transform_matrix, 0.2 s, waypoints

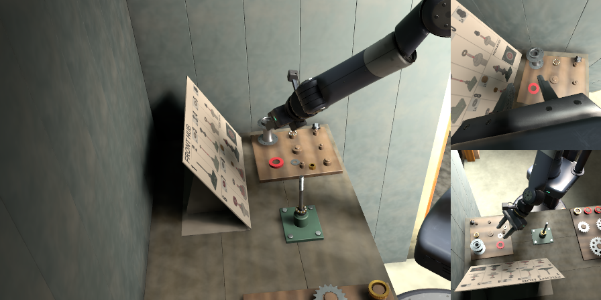R 603 98 980, 65 -21 -73, -31 -95 0, 50. Camera -61 926 1727, 58 -54 -62, -73 -68 -9
matrix: 0.694 -0.307 0.652 0.603 -0.221 -0.952 -0.213 0.098 0.686 0.004 -0.728 0.980; gripper: 0.050

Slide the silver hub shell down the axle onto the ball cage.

matrix: 0.659 -0.389 0.644 0.643 -0.279 -0.921 -0.271 0.067 0.699 -0.001 -0.715 0.971
